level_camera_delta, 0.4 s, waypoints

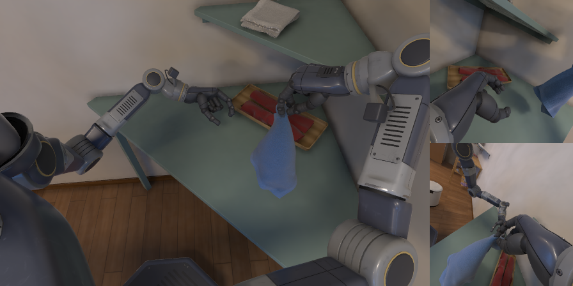R 145 430 395, -24 96 13, -84 -28 46, 0, tips 16 49 122, 25 62 125, 4 41 121, -10 43 56, -22 42 51. L -2 616 550, 56 50 -66, -76 0 -65, 40, tips 15 -20 124, 24 -74 125, 6 -74 125, -10 -40 66, -21 -39 60. Base. Camera 776, -4 81 59, 100 5 0

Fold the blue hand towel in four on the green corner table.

R501501499500500500501t501515493i498489496m500498499r500500500l500500500 L500500500500500500499t500500500i500500500m500500500r500500499l500500500 B500500500
